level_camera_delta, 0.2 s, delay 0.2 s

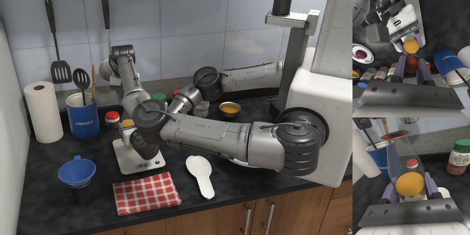R -177 731 1091, -45 10 88, 89 -1 46, 53. L -175 616 1086, 0 100 0, -99 0 15, 28. Base. Camera 849, 1 54 84, 100 -1 0

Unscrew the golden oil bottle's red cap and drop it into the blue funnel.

R500500500500500500495 L499488496500501500472 B500500500
